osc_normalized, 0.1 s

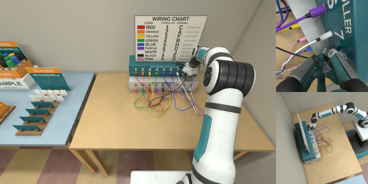R 763 -161 973, 35 -1 -94, 25 -96 10, 14, tips 0 24 106, 7 -6 146, 3 8 145, 5 -11 125, 24 9 79. Base. Head 0 45. Camera 21 186 1557, 71 0 -71, 0 -100 0

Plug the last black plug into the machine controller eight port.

[-0.016, 0.000, 0.000, 0.000, 0.000, 0.000, 0.67, 0.000, 0.000, 0.000, 0.000, 0.000, 0.000, 0.000, 0.000, 0.000, 0.000, 0.000, 0.000, 0.000, 0.000, 0.000, 0.000, 0.000, 0.000, 0.000, 0.000]
